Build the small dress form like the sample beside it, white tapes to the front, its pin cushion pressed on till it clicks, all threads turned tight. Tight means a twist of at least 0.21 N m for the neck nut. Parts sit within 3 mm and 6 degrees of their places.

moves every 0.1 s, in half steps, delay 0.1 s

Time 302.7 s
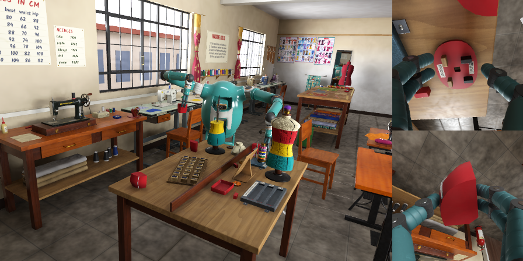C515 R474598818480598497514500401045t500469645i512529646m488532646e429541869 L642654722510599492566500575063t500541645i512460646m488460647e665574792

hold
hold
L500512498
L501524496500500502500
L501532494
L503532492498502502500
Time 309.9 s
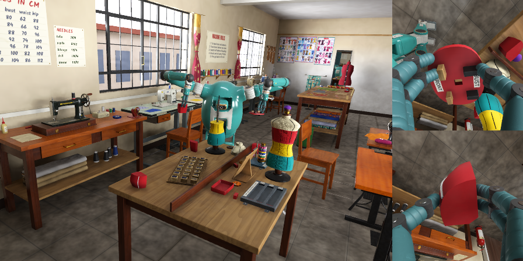C515 R474598818480598497514500401045t500469645i512529646m488532646e429542868 L636598795487599498507499400051t500533645i512461646m488468646e697542848

hold
hold
L500500500500500500500 B500497501
B500494501
B500490502
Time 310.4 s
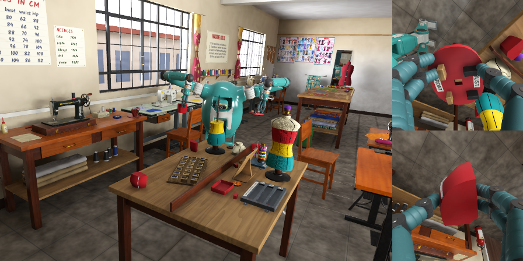C515 R473598818479598497515500401045t500469645i512529646m488532646e429542868 L636598795487599498507499400051t500533645i512461646m488468646e697542848

B500485503
B500480504
B500477504
B500474505
B500471506
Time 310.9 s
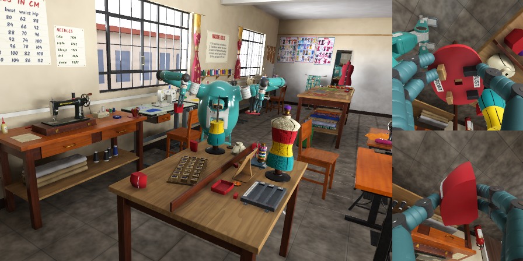C515 R464598818480598497516500401045t500469645i512529646m488532646e420542868 L627598797487599498508499400051t500533645i512461646m488468646e688542851

B501469507
B501467507
B500465507
B500463507
L500498502 B500462507
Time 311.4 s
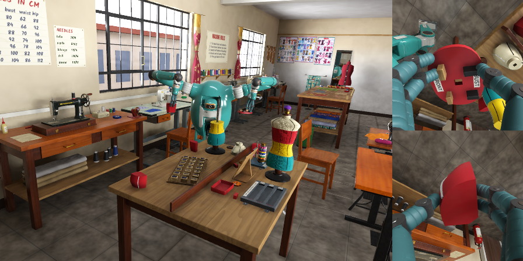C515 R448598818480598496518500402045t500469645i512529646m488532646e403542866 L611598801487599498511499401051t500533645i512461646m488468646e672542856

B501462507
B501462508
B501463508
B500465507
B500466507
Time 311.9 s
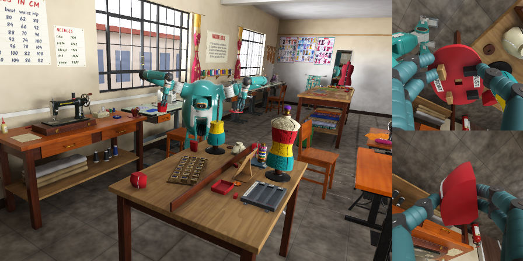C515 R429598817480598496521500402045t500469645i512529646m488532646e383542864 L593598805487599498513499401051t500533645i512461646m488468646e652542862

B500468506
B500471506
B500474505
B500478505
B501481504
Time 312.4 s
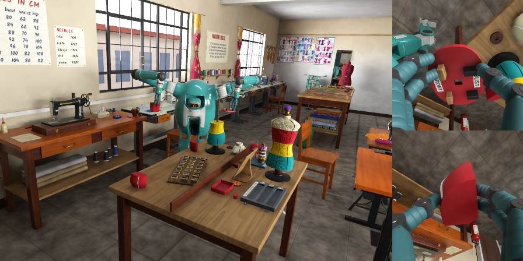C515 R414598816480598495523500403045t500469645i512529646m488532646e367542862 L578598808487599497516499401051t500533645i512461646m488468646e636542866

B501485503
B500489502
B500494501
B500497501
B501496508
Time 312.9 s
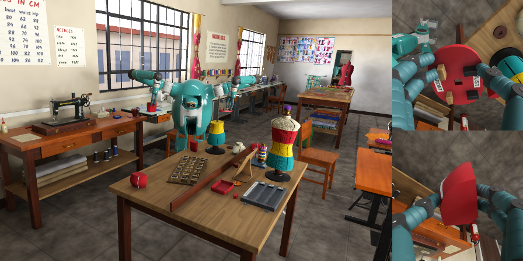C515 R409598815480598495524500403045t500469645i512529646m488532646e360542861 L573598809487599497517499401051t500533645i512461646m488468646e628542867

B504491520
B508485533
B512480545
B514475556
B516471565
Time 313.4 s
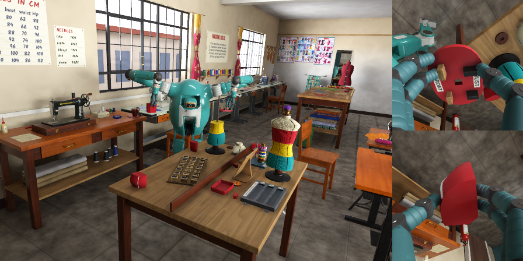C515 R410598803481598493535500406045t500469645i512529646m488532646e356542846 L574598814487599496528499404051t500533645i512461646m488468646e623542877

B518469571
B519468574
B519467575
B519467574
B518470570
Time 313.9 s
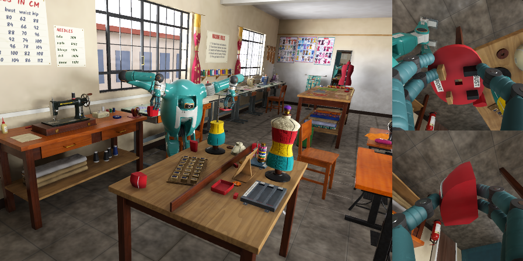C515 R418598772483598488559500419045t500469645i512529646m488532646e355542801 L573598828489599492553499415051t500533645i512461646m488468646e604542902

B516472564
B514476555
B511480545
B508486534
B505491520
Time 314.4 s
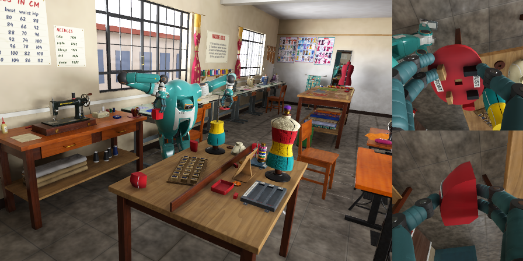C515 R430598751486598485575500434045t500469645i512529646m488532646e363542763 L569598838491599490569499428051t500533645i512461646m488468646e583542918

B502497508
hold
hold
hold
hold
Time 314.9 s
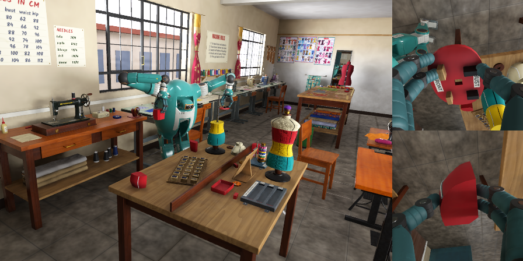C515 R432598749486598484576500435045t500469645i512529646m488532646e365542757 L569598840491599490571499430051t500533645i512461646m488468646e580542920

hold
hold
hold
L493490486
L483478467
L473466446
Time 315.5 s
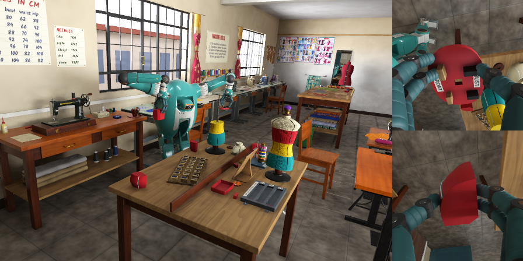C515 R432598749487598484576500435045t500469645i512529646m488532646e365542757 L569597838491599490571499430051t500533645i512461646m488468646e580542919

L465454429
L460446416501500498500
L455442408
L454442407e515486366
L452438406502498501500e501478371
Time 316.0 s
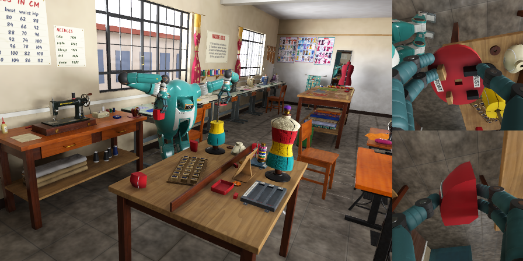C515 R432598749486598484576500435045t500469645i512529646m488532646e365542757 L559585819492599491571499430051t500533645i512461646m488468646e591544892

L453440409e488476377
L454440407500500500500e476474381
L454440407e464470387
L454442407e453464394
L455446405501500498500e443460402
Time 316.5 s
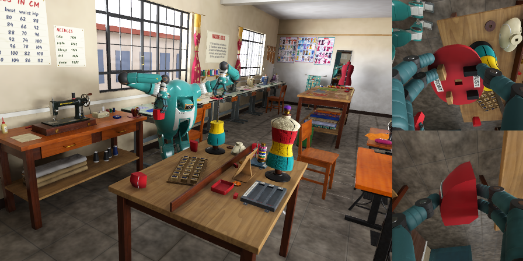C515 R432597749486598484576500435045t500469645i512529646m488532646e365542757 L547568793492599492572500430051t500533645i512461646m488468646e587537858

L454442402e429450412
L458448400500498500500e422458412
L462454398500498500500e413460421
L474472399e412470427
L483478407e414482434
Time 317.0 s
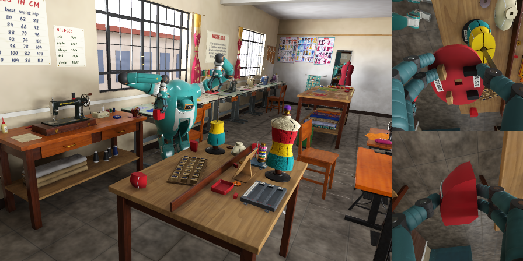C515 R432598749486598484576500435045t500469645i512529646m488532646e365542757 L535554767492600494572502431051t500533645i512461646m488468646e567526833

L490488428498500499500
L496496452
L499498476
hold
hold
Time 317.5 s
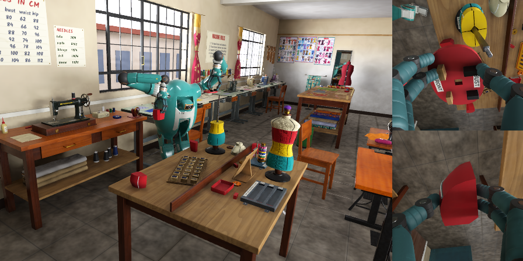C515 R432598749486598484576500435045t500469645i512529646m488532646e365542757 L532551750493600494572501431051t500533645i512461646m488468646e550524820

hold
L514502497
L525504495
L538508494500498500500
L545508494498498499500
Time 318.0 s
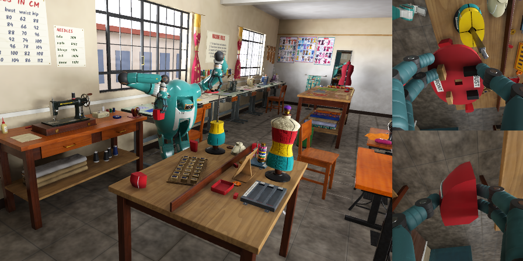C515 R432598749487598484576500435045t500469645i512529646m488532646e365542757 L535552749493600494572501431051t500533645i512461646m488468646e550525820

L547510495497498501500
L547510495
L539508495
L527506496
L511512498
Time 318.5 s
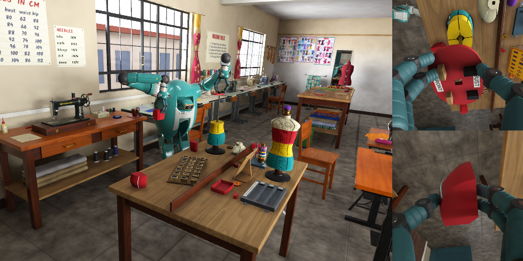C515 R432598749487598484576500435045t500469645i512529646m488532646e365542757 L547554748493599493573500432051t500533645i512461646m488468646e553527820

L503518499
L500522500
L500522500
L500522500e513504506
L500520500
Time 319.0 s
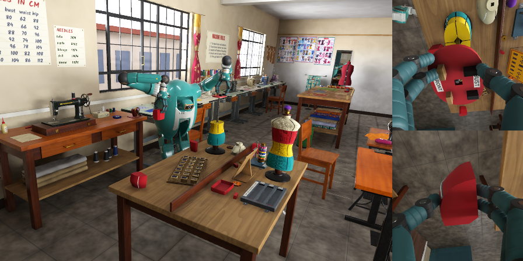C515 R432598749487598484576500435045t500469645i512529646m488532646e365542757 L548559748493599493573500432051t500533645i512461646m488468646e556530821

hold
L500504500
L500500500
hold
hold
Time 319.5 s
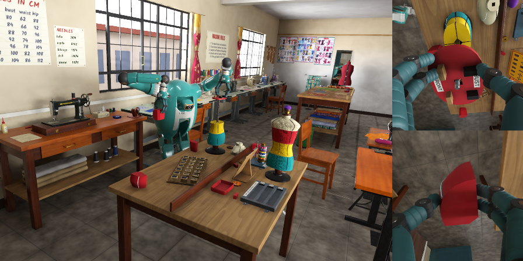C515 R432598749487598484576500435045t500469645i512529646m488532646e365542757 L548562748493599493573500432051t500533645i512461646m488468646e558530821

L499502502
L496506502
L497508501502498501500
L500508500
L500506500500500500500
L500504500
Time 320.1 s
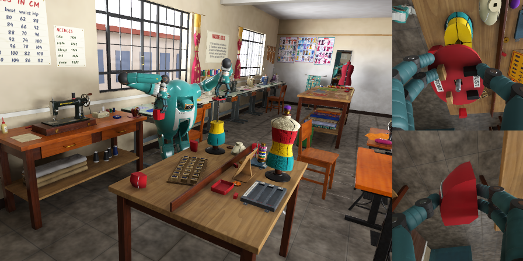C515 R432598749487598484576500435045t500469645i512529646m488532646e365542757 L548564748493600493574501432051t500533645i512461646m488468646e559531821

L500504500
L500506500
L500506500
L502506501
L500508500
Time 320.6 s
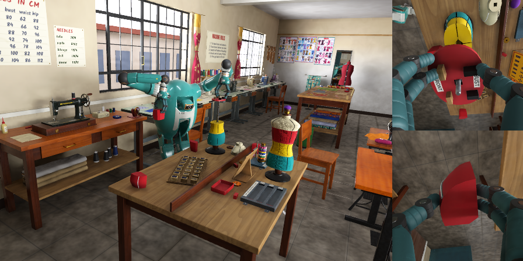C515 R432598749487598484576500435045t500469645i512529646m488532646e365542757 L548565748493600493573501432051t500533645i512461646m488468646e560532822

L500508500
L500504500
hold
hold
L500508500
L500522500
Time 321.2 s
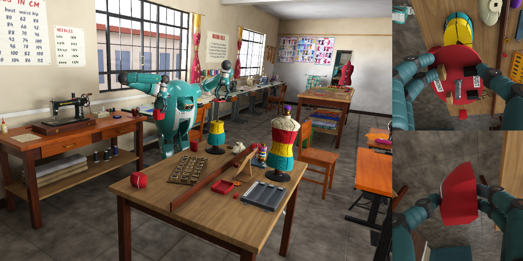C515 R432598749487598484576500435045t500469645i512529646m488532646e365542757 L548567748493600493573501432051t500533645i512461646m488468646e560532822

L500532500
L500536500
L500538500
L500536500
L500536500
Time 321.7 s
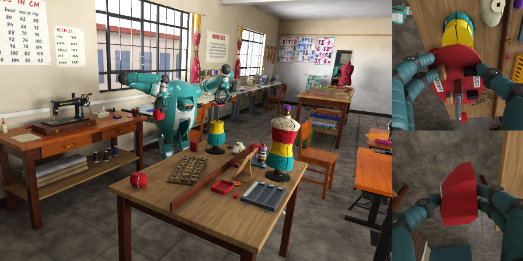C515 R432598749487598484576500435045t500469645i512529646m488532646e365542757 L548575748493600493573501432051t500533645i512461646m488468646e564536823

L500536500
L500538500
L500538500
L500538500
L496538502i500510498
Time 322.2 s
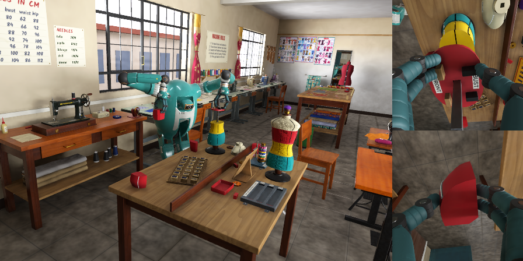C515 R432598749487598484576500435045t500469645i512529646m488532646e365542757 L548585748493599493574500432040t500530644i512480642m488465646e568542823

L498540503i500501502
L498538503
L499538502
L499540502
L499552502
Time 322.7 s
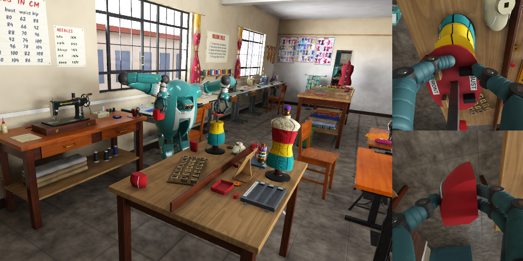C515 R432598749487598484576500435045t500469645i512529646m488532646e365542757 L549594747493599492574500432034t500527643i512489642m488462646e570546824

L500562500503500499500
Ri500489498 L501566498
L502568497
R501502496 L499502494498500499500t500477491i500501499
L498494492t500478492i500507498m500540491
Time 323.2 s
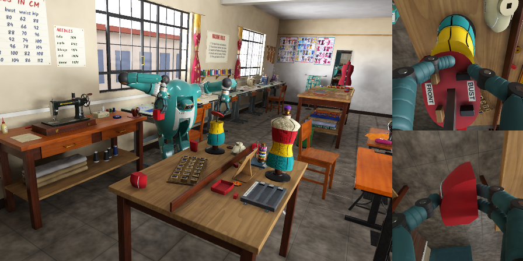C515 R432598749486598484576500435045t500469645i512529646m488532646e366542757 L550599748491599492574501433024t500517640i512489642m488461645e572549825

Lt500490498i500511496m500530492
Lt500493500i500511497m500525493
Lt500492498i500510497m500524492
R501500498 Lt500493499m500522493
Lt500498501i500506498m500516495
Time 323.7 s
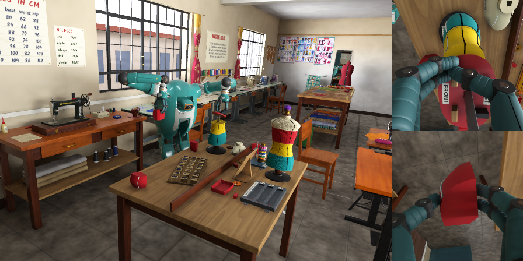C515 R432598749487598484576500435045t500469645i512529646m488532646e365542757 L549597748491599490573500432000t500496634i512494641m488488643e572549825

Lt500502504i500503500m500510498
Lt500506506i500500502m500505500
Lt500510507i500497502m500502501
Lt500512507i500496502m500501501
Lt500512506i500496501m500501500
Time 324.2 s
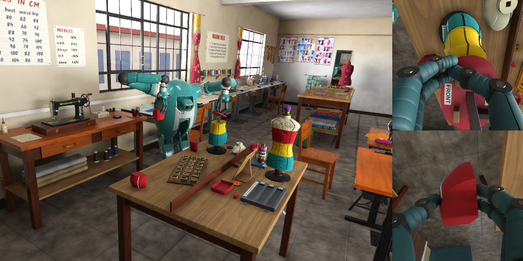C515 R432598749487598484576500435045t500469645i512529646m488532646e365542757 L550597748491599490574500432000t500497638i512492644m488490645e572549825

Lt500511505i500496501m500501500
Li500496501m500501500
L499508494t500507503m500501500
L499510497t500509502i500497501m500498500
L500510500498498499500t500514501i500491501m500492500
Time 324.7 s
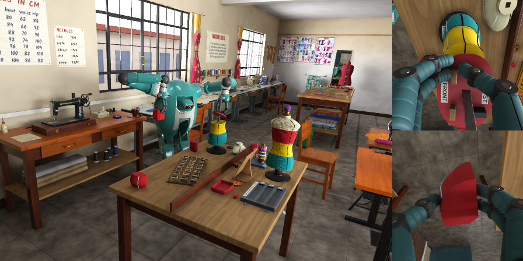C515 R432598749487598484576500435045t500469645i512529646m488532646e365542757 L550597748491599490574500432007t500510644i512486646m488485646e572549825

L500508500m500492500
L498506496497500501500m500495500
Lt500505501
Lt500505501m500501500
L499500497500500500500m500502500
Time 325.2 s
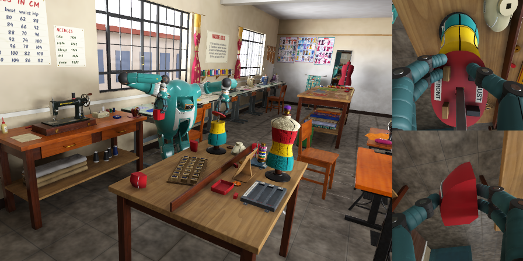C515 R432598749487598484576500435045t500469645i512529646m488532646e365542757 L550598750491599489574499432028t500521644i512478647m488474646e574549827

Lt500506501m500503500
L498502496t500506502m500504500
hold
Lm500504500
Lm500505500
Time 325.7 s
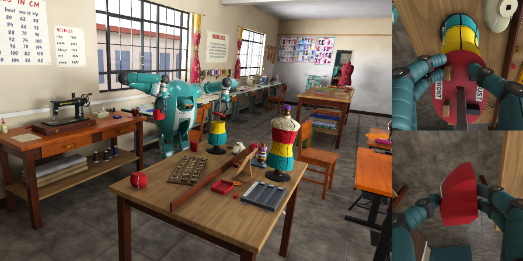C515 R432598749487598484576500435045t500469645i512529646m488532646e365542757 L551598750491599489574499433029t500523645i512477647m488475647e575549828

L500502493t500505502
Lt500511501i500495500m500499500
L502500494t500512501m500498500
Lt500512501
L501502496t500518500i500490500m500489500
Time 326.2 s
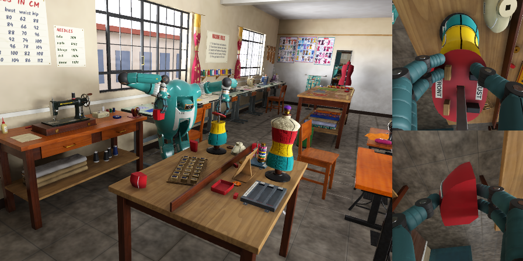C515 R432598749487598484576500435045t500469645i512529646m488532646e365542757 L551597750491599489574499432036t500528646i512474647m488475647e575549828

Lt500517499m500488499
Lt500515499m500487499
Lt500506499m500491500
Lt500499500i500503500m500501500
Lt500492500i500506499m500507500
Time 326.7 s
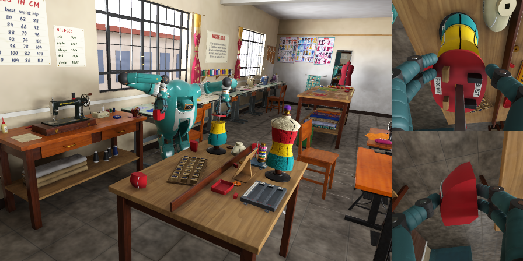C515 R432598749487598484576500435045t500469645i512529646m488532646e365542757 L551597749491599489574499432067t500548645i512465647m488462646e575549828

Lt500491500
Lm500506500
Lt500492500
hold
L497500501498500499500
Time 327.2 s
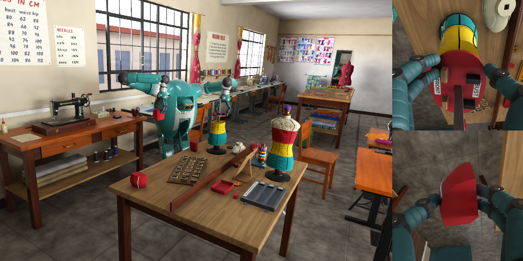C515 R432598749487598484576500435045t500469645i512529646m488532646e365542757 L551597750491599489574499432058t500544645i512470646m488468646e575549828

L496498502494500494500
L496498502491500489500
L496498499492508490500t500493499i500498500m500499500
L498500496496516495500t500494499i500499500m500501500
L497500493496524499500t500494500i500506500m500506500
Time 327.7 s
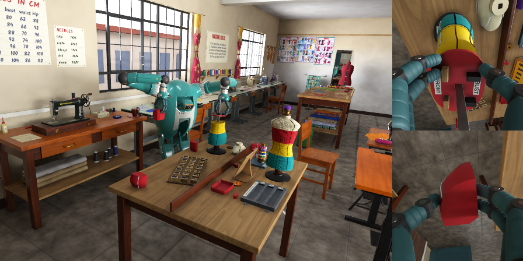C515 R432598749487598484576500435045t500469645i512529646m488532646e365542757 L551597750497599484572491431050t500537645i512471646m488470646e576548829

L494500494493526500500t500497500i500505500m500505500
L495500497494518501500t500498500i500503500m500504500
Lt500499500i500498501m500503500
Li500497501m500502500
Lt500499500
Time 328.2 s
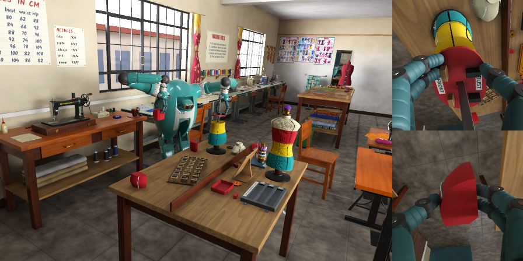C515 R432598749487598484576500435045t500469645i512529646m488532646e365542757 L551597749495598481561488421049t500539645i512474646m488470647e577549830

Lt500488498i500504499m500508498
Lt500484497i500507498m500511497
Lt500483497i500508498m500512497
Lt500483497i500509498m500513497
L497500501t500482497i500507499m500515497
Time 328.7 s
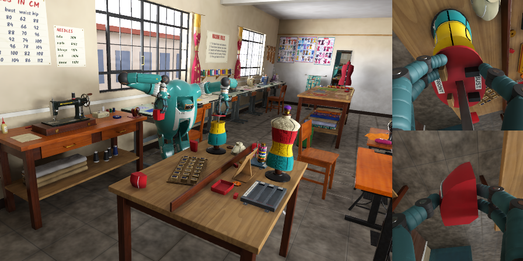C515 R432598749487598484576500435045t500469645i512529646m488532646e365542757 L551597748495598481560488421045t500537645i512479644m488470646e576549830

Lt500481496i500506499m500516496
Lt500481496m500517496
Lt500480495i500503499m500518495
hold
L497500501503500499500t500479495i500502499m500520495
L498500499508500498500
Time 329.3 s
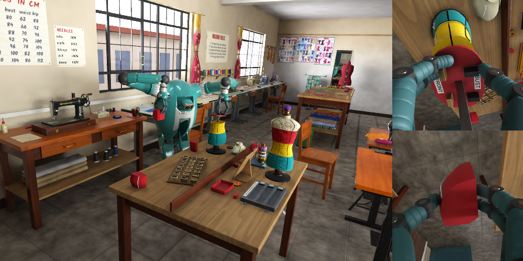C515 R432598749487598484576500435045t500469645i512529646m488532646e365542757 L551597748495598481561488421041t500536645i512487643m488469647e576549830

L498498499513500499500t500476494i500504499m500523494
L499498497514500500500
L499496497512500501500t500474493i500504499m500525494
L498496499512500501500i500503499m500526493
L498496499513500499500t500474492m500528492
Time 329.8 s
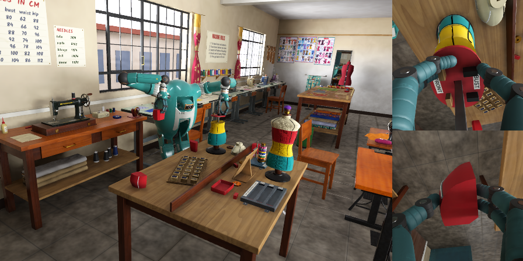C515 R432598749486598484576500435045t500469645i512529646m488532646e365542757 L551596748495599491561496421038t500535645i512491642m488467647e572549825

L498498496513500499500
L498498499508500498500t500473491i500502499m500529491
Lt500471491i500504499m500531491
hold
Lt500469490i500503499m500533490
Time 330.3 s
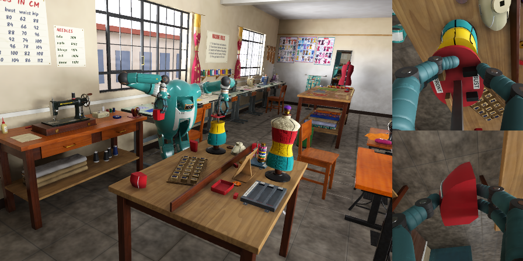C515 R432598749487598484576500435045t500469645i512529646m488532646e365542757 L550596748496600499561501421036t500534645i512495640m488467647e567548821

hold
L500502500t500467488i500502499m500533490
L499504497
L499508497t500466487i500502499m500535489
L500510500
L499512502t500466486i500502499m500537488
